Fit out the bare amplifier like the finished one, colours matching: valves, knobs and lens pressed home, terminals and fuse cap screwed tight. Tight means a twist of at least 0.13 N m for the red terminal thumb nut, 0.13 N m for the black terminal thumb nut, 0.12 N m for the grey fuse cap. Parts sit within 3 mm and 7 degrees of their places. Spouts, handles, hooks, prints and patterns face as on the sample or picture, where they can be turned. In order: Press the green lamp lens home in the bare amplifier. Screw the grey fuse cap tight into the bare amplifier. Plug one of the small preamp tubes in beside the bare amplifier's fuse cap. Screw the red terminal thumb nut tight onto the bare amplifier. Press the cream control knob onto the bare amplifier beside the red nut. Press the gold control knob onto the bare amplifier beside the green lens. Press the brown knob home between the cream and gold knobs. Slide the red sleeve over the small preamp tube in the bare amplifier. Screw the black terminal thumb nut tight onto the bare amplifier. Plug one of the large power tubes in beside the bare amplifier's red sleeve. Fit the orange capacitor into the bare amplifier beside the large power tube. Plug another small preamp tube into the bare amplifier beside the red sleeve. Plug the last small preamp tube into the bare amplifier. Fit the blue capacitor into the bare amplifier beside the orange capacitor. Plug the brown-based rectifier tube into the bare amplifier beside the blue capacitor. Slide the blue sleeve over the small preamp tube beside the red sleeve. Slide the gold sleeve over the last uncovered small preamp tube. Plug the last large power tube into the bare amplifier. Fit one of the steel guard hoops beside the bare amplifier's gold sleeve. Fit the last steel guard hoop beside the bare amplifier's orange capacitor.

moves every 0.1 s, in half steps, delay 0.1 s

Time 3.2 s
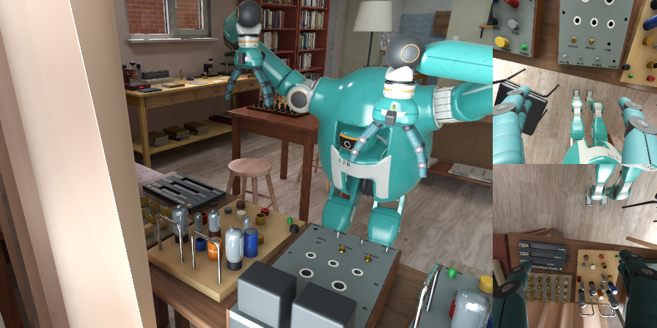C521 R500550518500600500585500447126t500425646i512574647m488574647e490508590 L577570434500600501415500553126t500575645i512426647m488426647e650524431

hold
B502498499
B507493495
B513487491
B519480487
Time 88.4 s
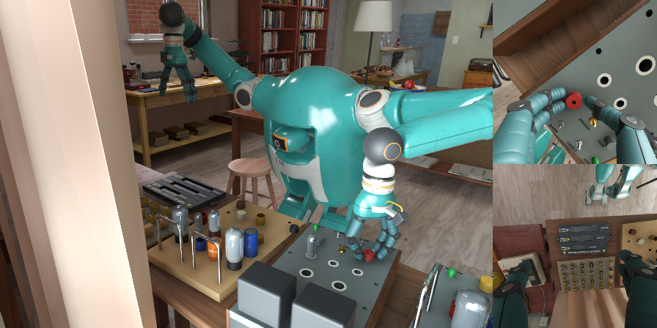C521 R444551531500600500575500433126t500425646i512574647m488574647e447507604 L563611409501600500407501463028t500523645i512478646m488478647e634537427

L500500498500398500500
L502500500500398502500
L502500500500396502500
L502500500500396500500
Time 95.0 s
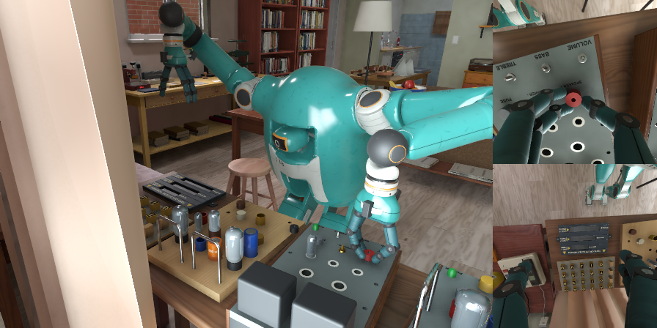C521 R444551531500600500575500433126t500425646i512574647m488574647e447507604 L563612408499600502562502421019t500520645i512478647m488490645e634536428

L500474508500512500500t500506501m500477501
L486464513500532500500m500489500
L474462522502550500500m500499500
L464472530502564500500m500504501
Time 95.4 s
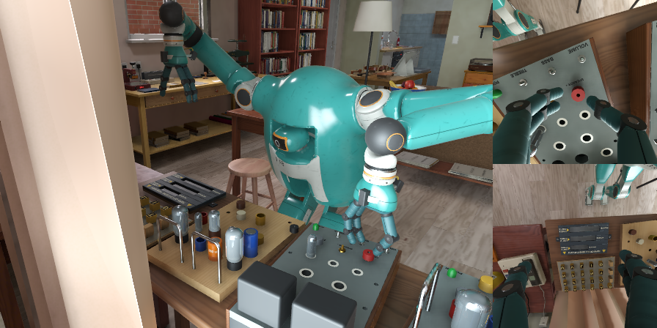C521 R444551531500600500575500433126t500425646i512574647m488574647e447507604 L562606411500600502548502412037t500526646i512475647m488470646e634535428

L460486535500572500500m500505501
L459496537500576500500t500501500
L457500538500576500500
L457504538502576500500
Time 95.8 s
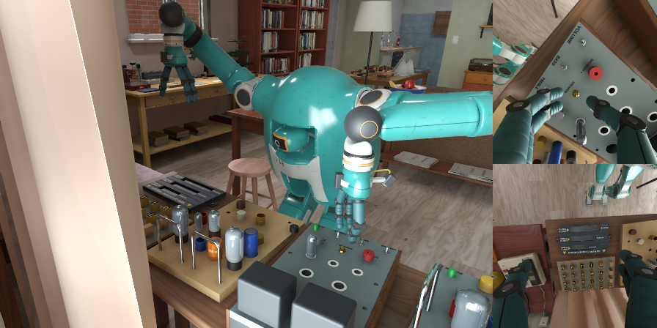C521 R444551531500600500575500433126t500425646i512574647m488574647e447507604 L553603418500600502495502400034t500526646i512475647m488475647e629539424

L457506538502576500500e456520477
L457506538500576500500
L459506537500576500500
L457506538502576500500
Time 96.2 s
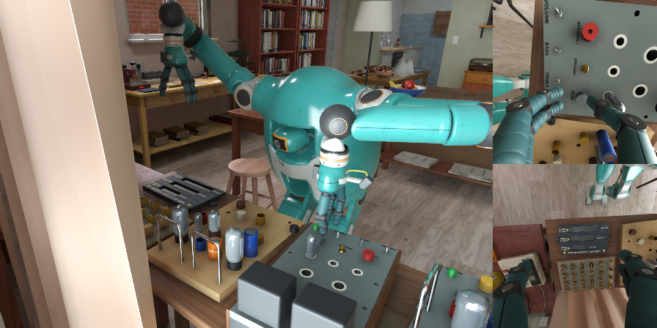C521 R444551531500600500575500433126t500425646i512574647m488574647e447507604 L543604428502600502435503424035t500527646i512475647m488475647e616545417

L457506538500576500500
L457504538500574500500
L459506537500574500500
L459506537500576500500e439516491
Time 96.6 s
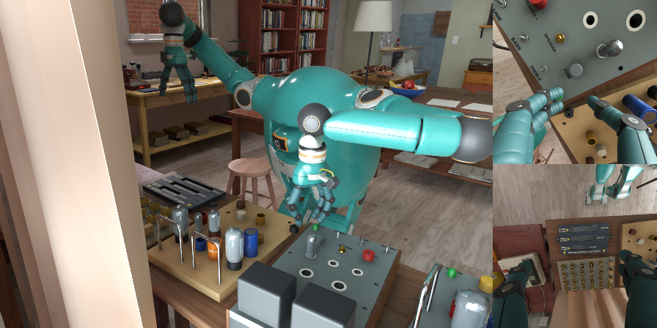C521 R444551531500600500575500433126t500425646i512574647m488574647e447507604 L535605435503600502407503465035t500527646i512475647m488475647e607550414

L457506540500576498500e439512491
L457506538500576498500
L457506538502576500500
L459506537502574500500
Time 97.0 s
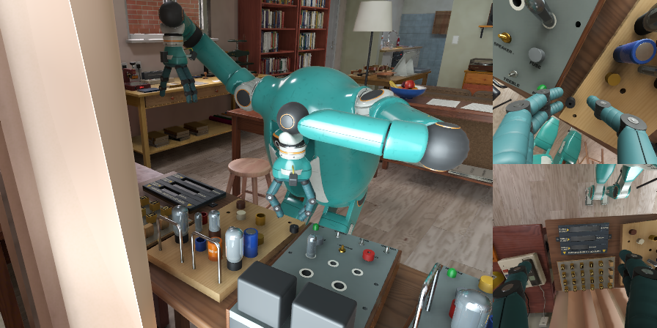C521 R444551531500600500575500433126t500425646i512574647m488574647e447507604 L524606445504600500404504529035t500527646i512475647m488475647e589554412

L459506537500574500500
L457504538500576500500
L457506540500576500500
L459506539500576500500
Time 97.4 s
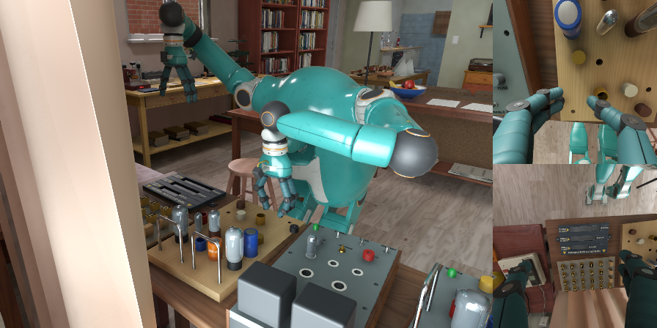C521 R444551531500600500575500433126t500425646i512574647m488574647e447507604 L516607452503600498430504571035t500527646i512475647m488475647e579557413

L459506537500576500500
L459506537500576500500e446500516
L459506537500576500500
L457506538500576502500
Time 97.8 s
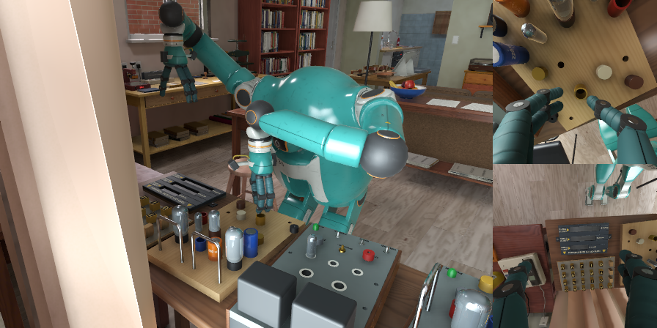C521 R444551531500600500575500433126t500425646i512574647m488574647e447507604 L506609462502600497488503599035t500527646i512475647m488475647e563558417

L459512537500574500500
L464518532498566500500
L471524527500556502500
L481524518500540502500
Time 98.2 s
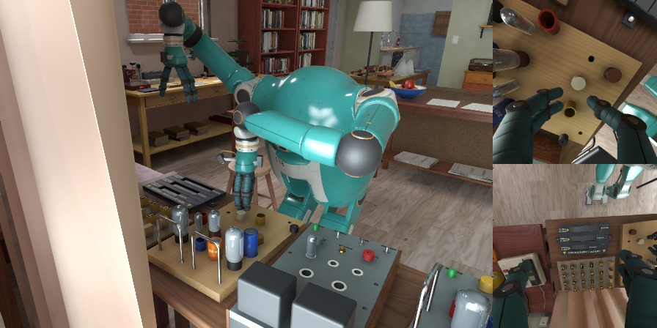C521 R444551531500600500575500433126t500425646i512574647m488574647e447507604 L498613469499600497537504593035t500527646i512475647m488475647e554561421

L491522508500522500500
hold
L500504500
L500500500500500502500
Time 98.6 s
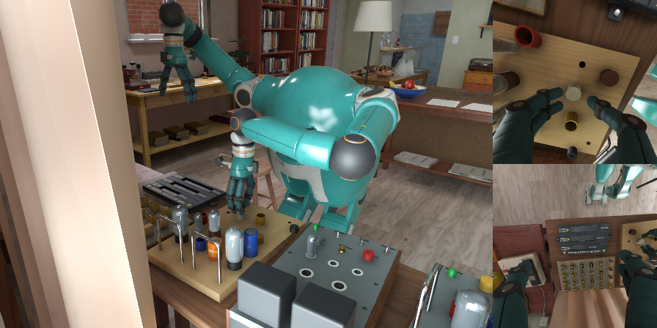C521 R444551531500600500575500433126t500425646i512574647m488574647e447507604 L497616470499600497546503589035t500527646i512475647m488475647e553562422

hold
L500502500
L498508500500502500500
L496514501500504500500
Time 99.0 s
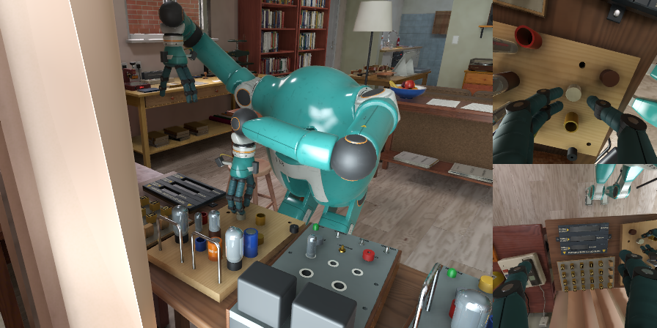C521 R444551531500600500575500433126t500425646i512574647m488574647e447507604 L497616470498600497546504588035t500527646i512475647m488475647e554563422

L498520498500504500500
L500522498
L500518500500502500500
L498510500
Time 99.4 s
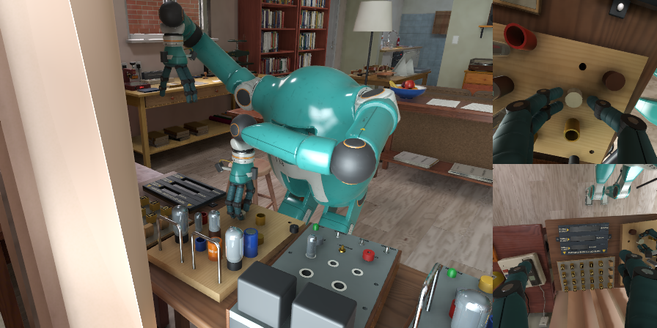C521 R444551531500600500575500433126t500425646i512574647m488574647e447507604 L496620470498600497549504587035t500527646i512475647m488475647e554565422

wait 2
Lt500498500i500502500m500502500
Lt500494500i500506500m500506500
hold
Lt500494500i500506500m500506500
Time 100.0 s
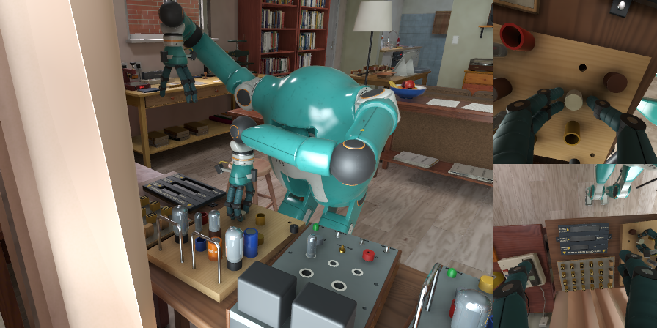C521 R444551531500600500575500433126t500425646i512574647m488574647e447507604 L496621470498600497549504587029t500524646i512478647m488478647e554565422

Lt500494500i500506500m500506500
Lt500494500i500506500m500506500
Lt500499500i500507500m500501500
Lt500491496i500507497m500507497
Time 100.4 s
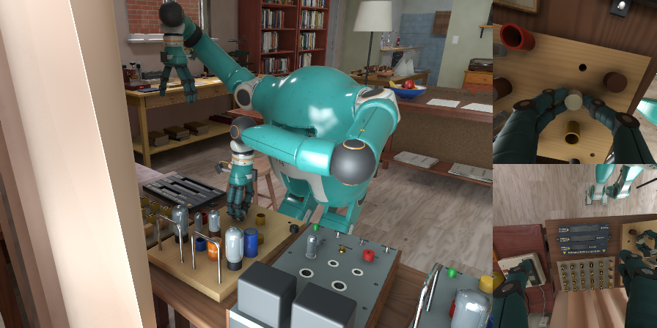C521 R444551531500600500575500433126t500425646i512574647m488574647e447507604 L496621470498600497549504587020t500519646i512482648m488482647e554565422

Lt500478490i500516493m500516493
Lt500467481i500524487m500525488
Lt500467480i500525487m500526487
L502494500t500468481i500525487
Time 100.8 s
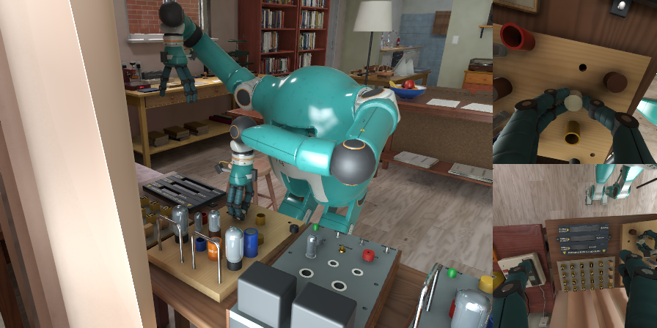C521 R444551531500600500575500433126t500425646i512574647m488574647e447507604 L496621470498600497549504587014t500516645i512485646m488484646e554565422

L502482500m500526488
L511464494500498500500t500470483i500526488
L523446485500496500500
L545444470500496500500
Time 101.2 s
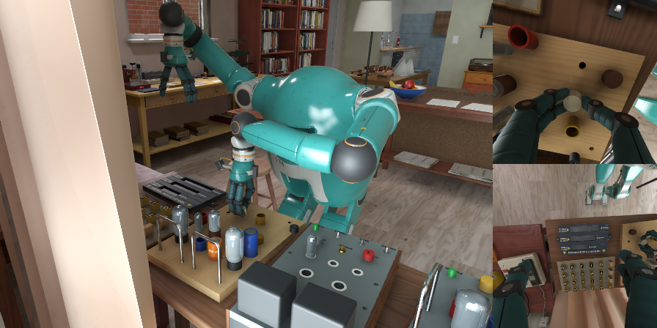C521 R444551531500600500575500433126t500425646i512574647m488574647e447507604 L497617469498600497548504587013t500515644i512485646m488484646e554563422

L568454457500494500500
L583470447500492500500
L588482442500492500500
L590492442500492498500
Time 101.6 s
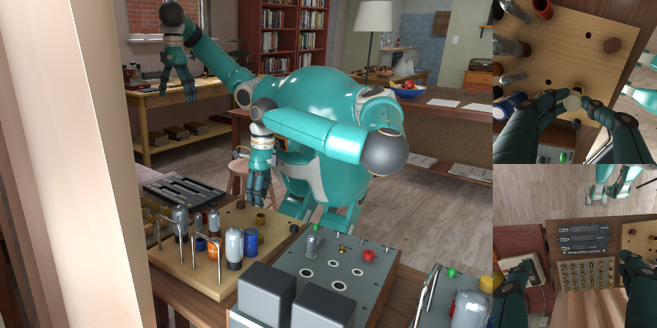C521 R444551531500600500575500433126t500425646i512574647m488574647e447507604 L513606459497600497544504590013t500515644i512485646m488484646e576556414

L590496442500492498500
L588498442500492498500e623468500
L588498442500492498500
L590498442500492500500
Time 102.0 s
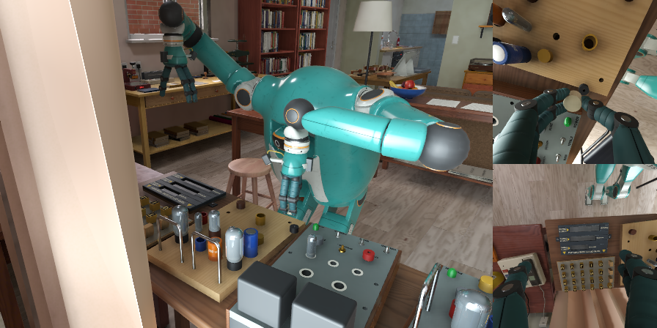C521 R444551531500600500575500433126t500425646i512574647m488574647e447507604 L532605446498600496538504592013t500515644i512485646m488484646e603550414

L590498442500492500500
L589496440500492498500
L590496442500492498500
L588498442500490500500
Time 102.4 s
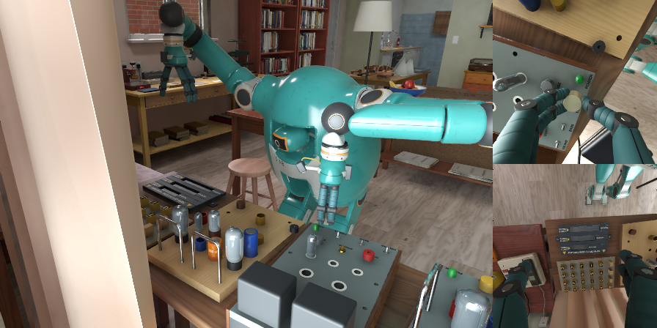C521 R444551531500600500575500433126t500425646i512574647m488574647e447507604 L552605433499600496532504595013t500515644i512485646m488484646e629539424

L590498442500490500500
L584498445498492498500
L573500451498494498500
L554506464500496500500
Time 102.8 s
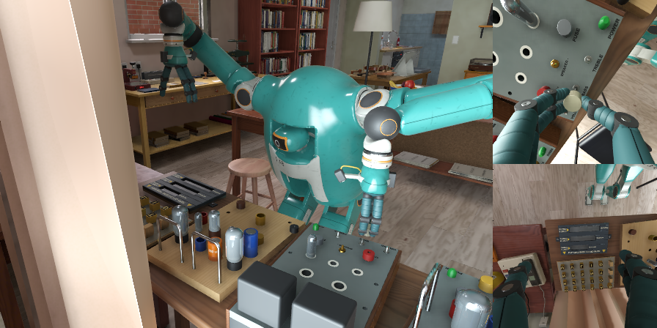C521 R444551531500600500575500433126t500425646i512574647m488574647e447507604 L569605422499600496526504596013t500515644i512485646m488484646e641528436

L532512479
L514512491
hold
hold
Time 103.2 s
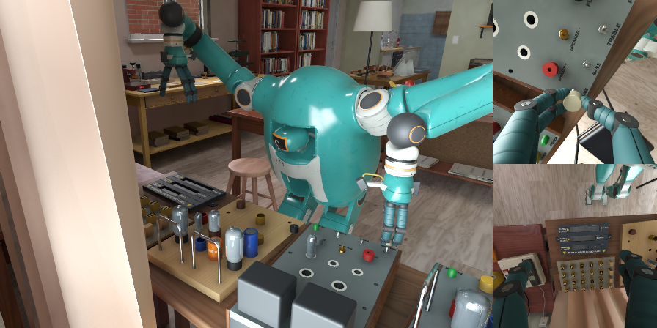C521 R444551531500600500575500433126t500425646i512574647m488574647e447507604 L577607417498600496525504597013t500515644i512485646m488484646e644523442

hold
L498502500498498500500
L498504502
L500506502498500500500
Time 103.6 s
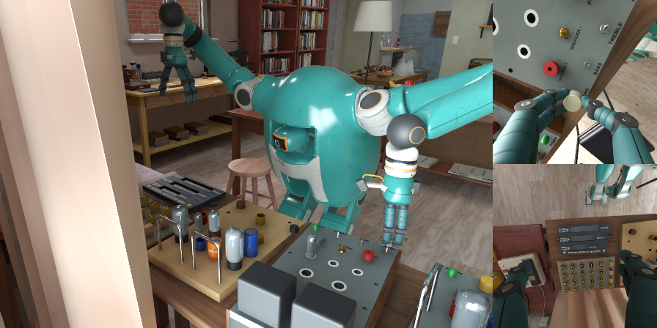C521 R444551531500600500575500433126t500425646i512574647m488574647e447507604 L577607417498600495524505597013t500515644i512485646m488484646e644523442

L500508500
L500510500t500470484i500526487m500527487
L500512500
L500512500
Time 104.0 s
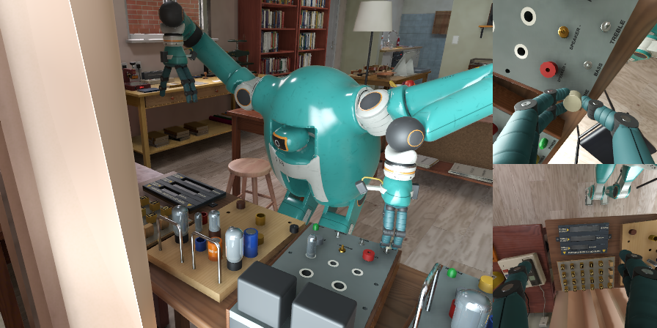C521 R444551531500600500575500433126t500425646i512574647m488574647e447507604 L577609417498600494524506597014t500515644i512485646m488484646e644523441

L500512500
L500510500
L500510500
L500512500
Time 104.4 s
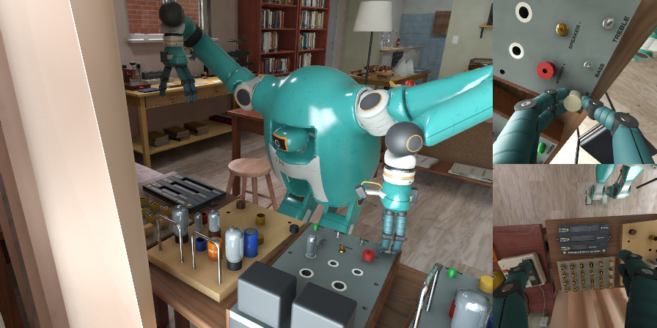C521 R444551531500600500575500433126t500425646i512574647m488574647e447507604 L577612417498600494524506597014t500515644i512485646m488484646e644524440

L500512500
L500516500
L500520500
L500524500t500469482i500525488m500526488
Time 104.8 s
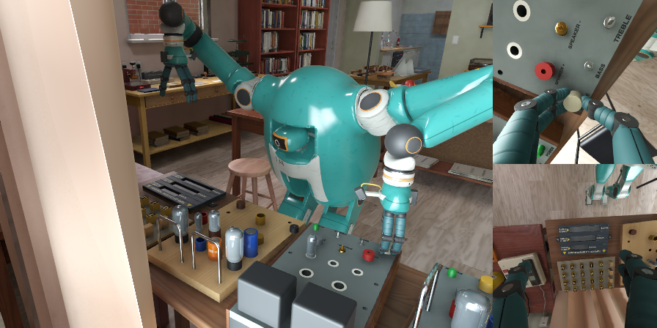C521 R444551531500600500575500433126t500425646i512574647m488574647e447507604 L577612417498600494524506597013t500515644i512485646m488485646e644524440

L500528500
L500502498
hold
hold
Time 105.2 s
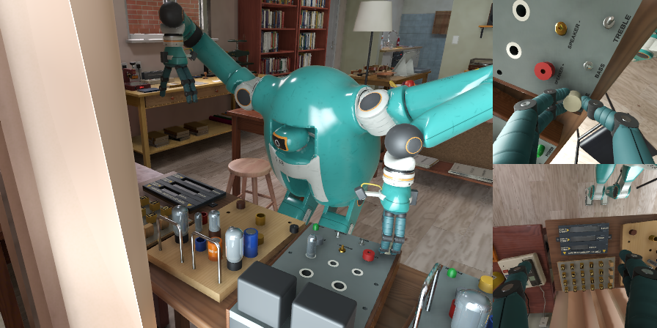C521 R444551531500600500575500433126t500425646i512574647m488574647e447507604 L577612417498600495524506597013t500515644i512485646m488484646e644524440

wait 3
L500500500
hold
hold
Lt500484493i500513495m500514495
Lt500499500i500501500m500501500
Lt500501500i500499500m500499500
L500502500t500502500i500498500m500498500
